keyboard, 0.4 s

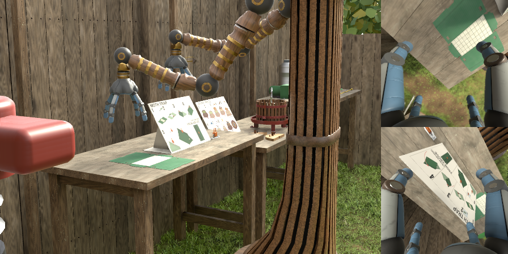R -84 279 2924, 0 100 -1, -45 -1 -89, 195, tips 0 -110 179, 109 0 179, 0 109 179, -109 0 179. L -316 364 2378, 0 100 -1, 45 1 89, 195, tips 0 110 179, 110 0 179, 0 -110 179, -110 0 179. Base. Camera 615, 0 17 98, 100 1 0

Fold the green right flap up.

R> a2 s3 L> a2 f2 s3 B 33 97 0.2
